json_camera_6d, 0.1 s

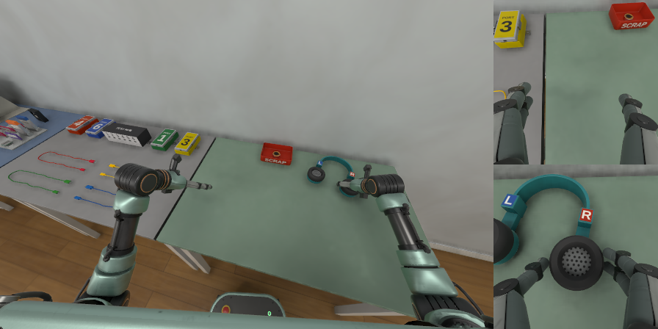R 465 99 743, 17 15 97, 97 16 -19, 81, tips 0 -49 146, 12 48 147, -12 49 147. L -210 60 634, 24 10 97, 92 29 -26, 126, tips 0 75 145, 12 -74 147, -12 -74 147. Base. Camera 1461, 0 -67 -74
{"right": {"position": [0.465, 0.099, 0.743], "rotation": [0.184, -0.976, 0.115, 0.968, 0.160, -0.195], "gripper": 0.081, "thumb": [0.000, -0.049, 0.146], "index": [0.012, 0.048, 0.147], "middle": [-0.012, 0.049, 0.147]}, "left": {"position": [-0.210, 0.060, 0.634], "rotation": [0.310, -0.950, 0.025, 0.920, 0.293, -0.260], "gripper": 0.126, "thumb": [0.000, 0.075, 0.145], "index": [0.012, -0.074, 0.147], "middle": [-0.012, -0.074, 0.147]}, "base": [0.000, 0.000, 0.000]}

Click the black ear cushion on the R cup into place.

{"right": {"position": [0.466, 0.099, 0.744], "rotation": [0.184, -0.976, 0.116, 0.968, 0.160, -0.195], "gripper": 0.071, "thumb": [0.000, -0.045, 0.146], "index": [0.012, 0.042, 0.147], "middle": [-0.012, 0.044, 0.147]}, "left": {"position": [-0.210, 0.061, 0.634], "rotation": [0.310, -0.951, 0.025, 0.920, 0.293, -0.261], "gripper": 0.126, "thumb": [0.000, 0.075, 0.145], "index": [0.012, -0.074, 0.147], "middle": [-0.012, -0.074, 0.147]}, "base": [0.000, 0.000, 0.000]}
